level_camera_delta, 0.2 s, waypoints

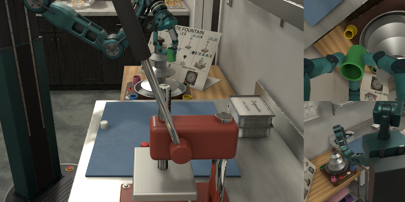R 75 393 1302, 25 97 -2, -42 13 90, 31, tips 0 -25 152, 20 11 152, -21 12 153. Base. Camera 1458, 0 43 90, 100 0 0

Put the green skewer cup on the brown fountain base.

R499500501500500500485t500510496i493495497m510489495 B532501545
